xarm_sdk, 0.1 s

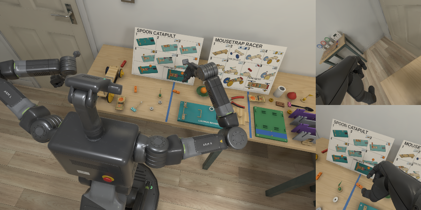R 518 -275 207, 0 41 -91, 100 0 0, 19, tips 15 23 124, 15 71 126, 6 43 74, -10 41 66, -22 40 59. L 351 344 168, 5 -1 -100, -5 -100 1, 33, tips 15 -14 110, 15 -80 110, 6 -44 74, -10 -40 66, -22 -39 60. Base. Camera -231 -270 1023, 55 10 -83, 21 -98 2
right.set_servo_cartesian([517.9, -275.1, 206.9, -179.7, -24.1, 90.0])
right.set_gripper_position(167)
right.move_thumb(14.8, 23.1, 124.1)
right.move_index(15.1, 70.8, 125.5)
right.move_middle(6.5, 43.2, 74.0)
right.move_ring(-9.9, 40.8, 66.1)
right.move_little(-21.6, 39.5, 59.1)
left.set_servo_cartesian([351.4, 344.3, 168.3, 179.6, -3.1, -2.6])
left.set_gripper_position(293)
left.move_thumb(15.5, -13.6, 109.5)
left.move_index(15.3, -79.9, 110.3)
left.move_middle(6.2, -43.5, 74.2)
left.move_ring(-9.9, -40.1, 66.1)
left.move_little(-21.6, -39.2, 59.9)
base.move(0.0, 0.0, 0.0)

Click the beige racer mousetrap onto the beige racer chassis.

right.set_servo_cartesian([518.3, -274.4, 207.4, -180.0, -23.9, 90.1])
right.set_gripper_position(166)
right.move_thumb(14.9, 22.9, 124.1)
right.move_index(15.0, 70.6, 125.6)
right.move_middle(6.4, 43.0, 73.5)
right.move_ring(-9.9, 40.8, 66.3)
right.move_little(-21.3, 39.5, 58.4)
left.set_servo_cartesian([329.5, 348.8, 161.4, 180.0, -0.2, 5.4])
left.set_gripper_position(295)
left.move_thumb(15.5, -13.4, 109.5)
left.move_index(15.3, -80.6, 110.9)
left.move_middle(6.2, -43.6, 74.2)
left.move_ring(-10.2, -39.9, 66.8)
left.move_little(-21.4, -39.2, 60.0)
base.move(0.0, -0.1, 0.0)
